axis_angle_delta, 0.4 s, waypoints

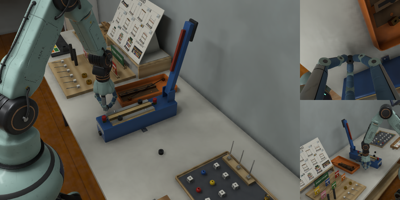R 333 192 41, 0 0 -100, 50 -87 0, 14, tips 0 -15 146, 14 8 146, -12 7 146. Base. Camera 13 -769 863, 39 68 -62, 87 -49 0

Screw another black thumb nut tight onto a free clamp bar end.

position: 0.0 -0.3 3.8; rotation: 0.00 0.00 1.00 45.6; gripper: 0.0; thumb: 0.0 0.9 -0.5; index: -1.2 -0.7 -0.7; middle: 1.2 -0.7 -0.7
